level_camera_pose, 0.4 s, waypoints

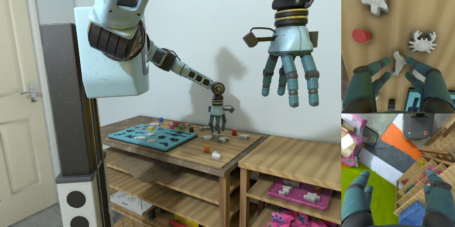R 236 91 535, 0 100 0, -4 0 100, 112, tips 19 -66 131, 19 66 131, -19 66 131, -19 -66 131. L 232 400 1331, 0 100 0, -55 0 -84, 31, tips 19 24 131, 19 -24 131, -19 -24 131, -19 24 131. Base. Camera 452, -1 22 98, 100 4 0
R559523384500600500496500600112t500500500i500500500m500500500r500500500 L558600583500600500445500416031t500500500i500500500m500500500r500500500 B500500500

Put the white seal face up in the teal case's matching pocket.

L558605583500600500445500416020t500493500i500506500m500505500r500495500
